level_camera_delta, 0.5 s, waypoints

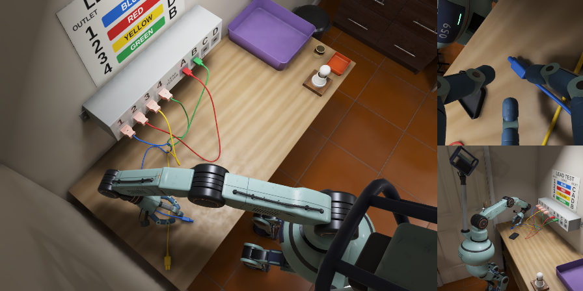R -102 1136 215, 76 59 -26, -56 81 18, 36, tips 0 -26 147, 23 13 147, -22 13 147. Base. Camera 1978, 4 92 39, 100 -4 0

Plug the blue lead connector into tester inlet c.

R518529492498495491475t500506498i491495497m508495497 B500500500
